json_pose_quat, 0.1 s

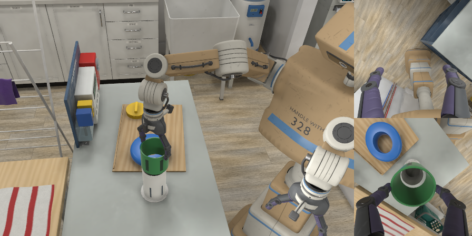R 447 -396 1131, 0 0 -100, 0 100 0, 89, tips 0 -53 146, 0 53 147. L 402 77 1170, 0 0 -100, 0 -100 0, 126, tips 0 75 146, 0 -74 147. Base. Camera 933 108 1911, -56 -48 -68, -67 74 4
{"right": {"position": [0.447, -0.396, 1.131], "rotation": [0.001, 0.000, -1.000, -0.001], "gripper": 0.089, "thumb": [0.000, -0.053, 0.146], "index": [0.000, 0.053, 0.147]}, "left": {"position": [0.402, 0.077, 1.170], "rotation": [0.001, -1.000, 0.000, 0.001], "gripper": 0.126, "thumb": [0.000, 0.075, 0.146], "index": [0.000, -0.074, 0.147]}, "base": [0.000, 0.000, 0.000]}

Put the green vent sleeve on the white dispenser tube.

{"right": {"position": [0.447, -0.397, 1.130], "gripper": 0.074, "thumb": [0.000, -0.032, 0.145], "index": [0.000, 0.022, 0.144]}}
